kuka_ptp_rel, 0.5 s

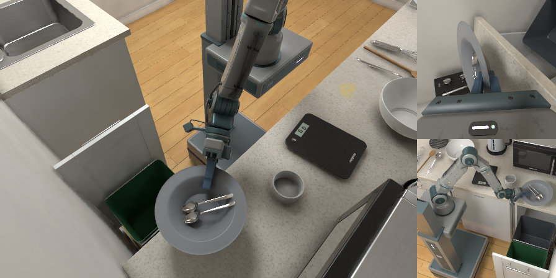R joints 53 38 -18 122 -19 -42 -70, 323 -556 994, 46 -75 -48, -26 41 -88, 13. Torso joints 579. Camera 537 -751 1642, -41 39 -83, 70 71 -1

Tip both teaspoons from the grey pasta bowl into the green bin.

PTP_REL {A1 5.21, A2 1.16, A3 -3.68, A4 9.79, A5 4.95, A6 -8.97, A7 -0.61}
GRIP(0.0)
